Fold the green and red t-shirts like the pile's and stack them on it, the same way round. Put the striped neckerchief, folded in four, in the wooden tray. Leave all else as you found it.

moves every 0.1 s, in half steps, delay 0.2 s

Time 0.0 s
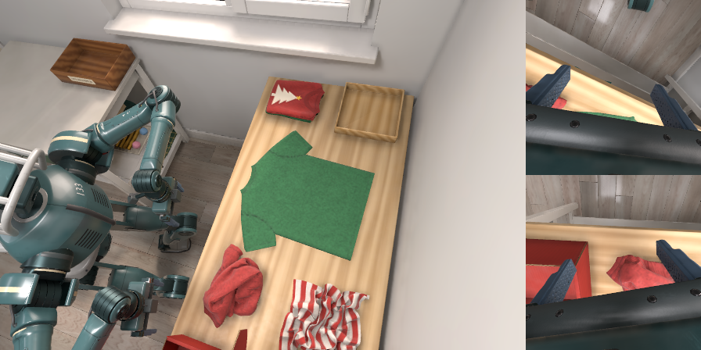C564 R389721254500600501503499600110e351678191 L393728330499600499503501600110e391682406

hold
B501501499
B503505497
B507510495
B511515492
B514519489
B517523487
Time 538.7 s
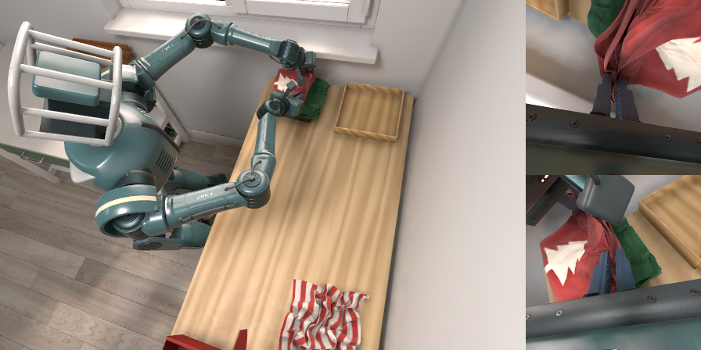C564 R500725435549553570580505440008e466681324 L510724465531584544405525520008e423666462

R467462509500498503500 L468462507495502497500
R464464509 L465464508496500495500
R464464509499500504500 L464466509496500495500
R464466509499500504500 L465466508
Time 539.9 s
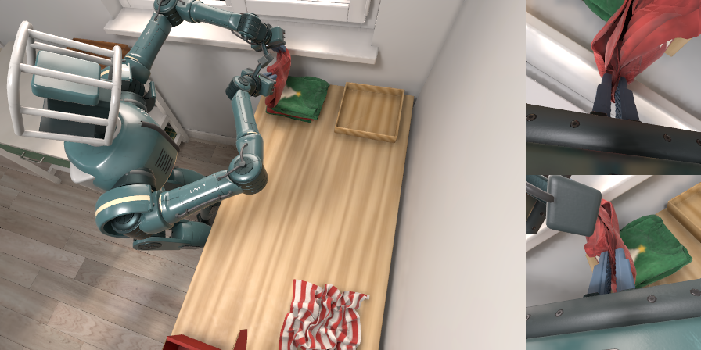C564 R477703441542557571582510443008e465667328 L487703471541583538409536519008e397657482

R452490513 L454490510
R455496512500500503500 L455496512498500496500e449502518
R458500512500500503500 L459500513498500496500
R464498509500500503500 L464500509
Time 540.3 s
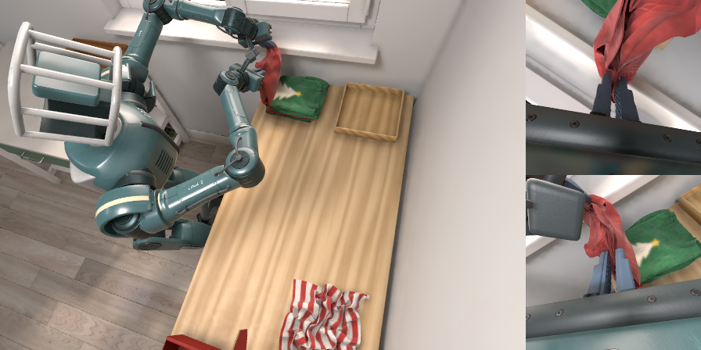C564 R467700444540558571582511444008e463664332 L477700473543583535410539519008e386658487

R473500508 L474502506498500499500
R484500506 L484500506
R492500501 L491500503
R497500500
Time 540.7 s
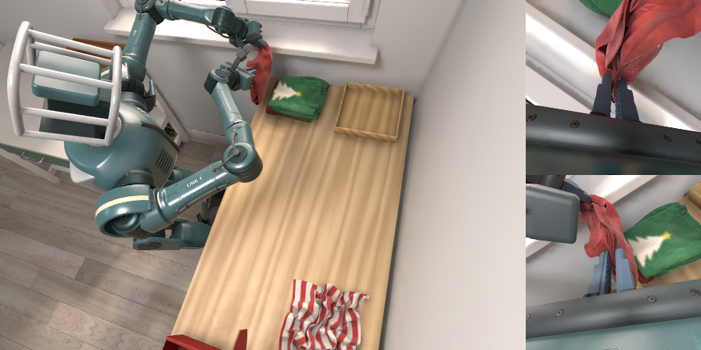C564 R460700446539558571582513444008e462664336 L470700476545583534411541518008e378659490

hold
hold
hold
R500502500 L502502501
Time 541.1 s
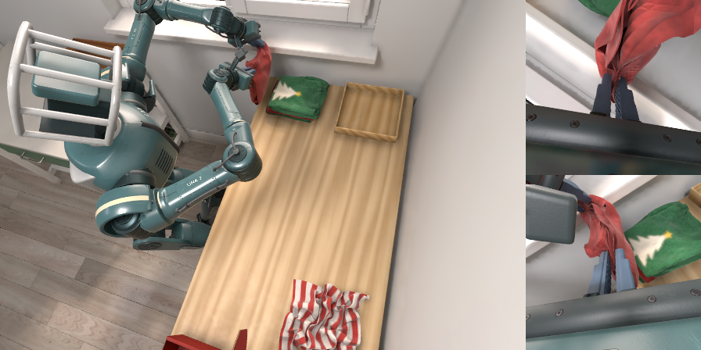C564 R459700446539558571582513444008e461664336 L469700476545583534411541518008e376659490

R500508500 L500508500
R500516500 L501516498
R508524499 L508524499
R517526497 L517528497
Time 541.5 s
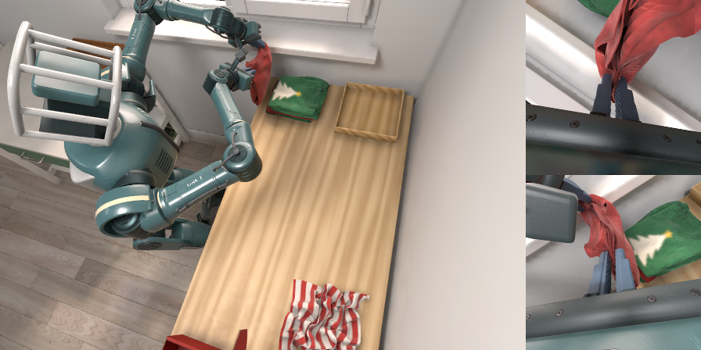C564 R459701446539558571582513444008e461665336 L469701476545583534411541518008e377659490

R529522493 L526522494500500503500
R536514491501500498500e508502481 L536512491502500504500
R545508488501502496500 L542506488504500505500
R548504487 L547506489505500503500
